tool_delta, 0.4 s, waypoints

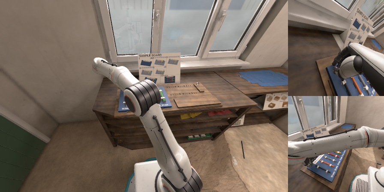R -191 514 670, -1 100 1, 68 0 73, 0, tips 16 60 175, 30 84 178, 6 77 175, -14 57 94, -31 56 84. Base. Head -7 42. Camera 577, 0 67 74, 100 0 0

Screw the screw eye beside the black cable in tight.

R500503499499498553500t511513496i501500500m501492496r500500500l500500500 B500500500 E500500
